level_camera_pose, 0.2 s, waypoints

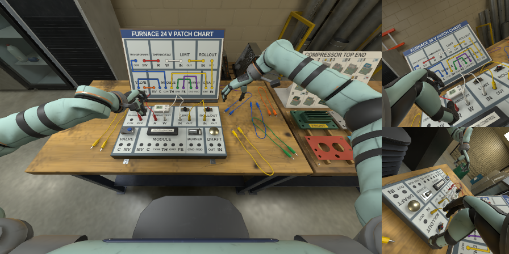R 180 378 421, 0 100 0, -100 0 0, 55, tips 13 4 105, 19 76 106, 5 67 103. L -174 364 360, 35 92 18, 6 17 -98, 23, tips 14 -15 91, 14 -64 91, 5 -36 62. Base. Head 0 49. Camera 571, 0 81 58, 100 0 0
R545595355500600500400500500055t500500500i500500500m500500500 L457591340535592518506517402023t500500500i500500500m500500500 B500500500 E500500

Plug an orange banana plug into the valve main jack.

R545595355500600500400500500059t500486499i494513498m500470466 E500499
